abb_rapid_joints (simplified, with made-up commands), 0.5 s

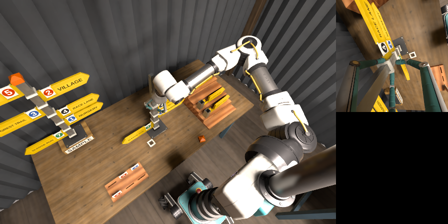R joints 103 29 -106 119 77 -77 -35, 565 -18 291, 26 0 -96, -58 80 -16, 39, tips 0 -30 199, 16 9 197, -25 15 199. Torso joints 355. Base. Camera 102 274 1104, 41 -34 -84, -60 -80 3
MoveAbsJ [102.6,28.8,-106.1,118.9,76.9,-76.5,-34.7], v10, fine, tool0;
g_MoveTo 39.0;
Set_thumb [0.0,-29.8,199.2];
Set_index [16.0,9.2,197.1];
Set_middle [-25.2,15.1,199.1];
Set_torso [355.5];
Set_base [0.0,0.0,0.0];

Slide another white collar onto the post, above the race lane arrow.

MoveAbsJ [101.5,28.8,-106.8,118.9,75.5,-76.0,-34.3], v30, fine, tool0;
g_MoveTo 24.1;
Set_thumb [0.0,-24.0,198.2];
Set_index [16.0,9.2,197.2];
Set_middle [-19.3,6.9,197.0];
Set_base [0.0,-0.1,0.0];
